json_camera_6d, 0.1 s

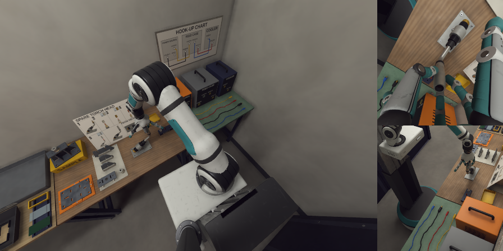R -306 25 926, 0 56 83, -32 -78 53, 22, tips 0 -19 147, 112 -36 130, 11 14 148, -11 16 147, -112 -36 130. Base. Camera 1006, 0 -56 -83
{"arm": {"position": [-0.306, 0.025, 0.926], "rotation": [-0.946, 0.268, -0.181, -0.324, -0.784, 0.530], "gripper": 0.022, "thumb": [0.000, -0.019, 0.147], "index": [0.112, -0.036, 0.130], "middle": [0.011, 0.014, 0.148], "ring": [-0.011, 0.016, 0.147], "little": [-0.112, -0.036, 0.130]}, "base": [0.000, 0.000, 0.000]}

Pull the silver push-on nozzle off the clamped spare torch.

{"arm": {"position": [-0.306, 0.025, 0.926], "rotation": [-0.946, 0.268, -0.181, -0.324, -0.784, 0.530], "gripper": 0.005, "thumb": [0.000, -0.001, 0.136], "index": [0.111, -0.036, 0.131], "middle": [0.001, 0.001, 0.138], "ring": [-0.002, 0.003, 0.138], "little": [-0.111, -0.036, 0.131]}, "base": [0.000, 0.000, 0.000]}
